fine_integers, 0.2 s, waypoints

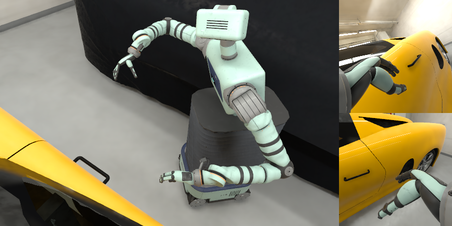R 554 -145 883, -2 68 -73, 99 -10 -13, 81, tips 13 -10 103, 18 89 104, 3 90 105. L 423 350 733, 61 -25 -75, -79 -8 -61, 34, tips 13 -16 105, 18 -62 106, 4 -62 105. Camera 534 815 1608, -15 -68 -72, -98 17 5
55448,-14505,88278,-18891,-16193,-6106,8060,1261,-1033,10330,1783,8897,10429,339,8961,10529,42347,34970,73270,-19081,19175,-9350,3356,1281,-1561,10469,1768,-6179,10568,353,-6174,10535

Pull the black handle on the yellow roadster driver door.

55550,-17831,88558,-19856,-16256,-6042,8060,1258,-1031,10331,1784,8896,10429,337,8960,10529,46148,32309,74076,-16452,20876,-7549,1976,1381,-2761,10269,1768,-5279,10368,353,-5674,10435
